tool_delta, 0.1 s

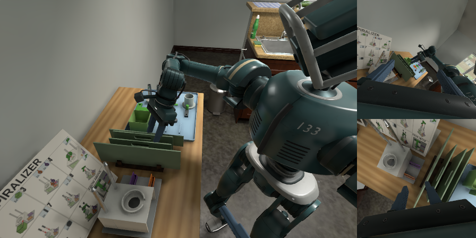R -82 467 444, -32 92 -21, -52 2 85, 43. L 22 292 74, -40 10 91, 82 -42 40, 110. Base. Camera 715, 1 66 75, 100 -1 0

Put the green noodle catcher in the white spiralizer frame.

R479561512494499515491 L500500500 B500500500
